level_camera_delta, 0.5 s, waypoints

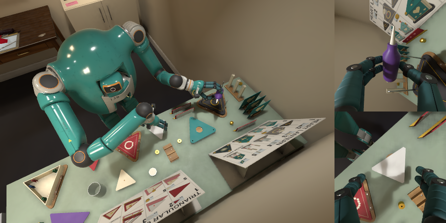R -109 819 421, 6 98 19, 99 -3 -16, 112, tips 0 -65 145, 12 64 147, -12 64 147. L 238 715 553, 95 23 -21, -26 96 -13, 31, tips 0 26 145, 12 -22 147, -12 -22 147. Base. Camera 886, -4 85 53, 100 5 0

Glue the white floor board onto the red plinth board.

R499550511499499501501t500500500i500500500m500500500 L500499500500500500485t500488497i500508497m500509498 B500500500
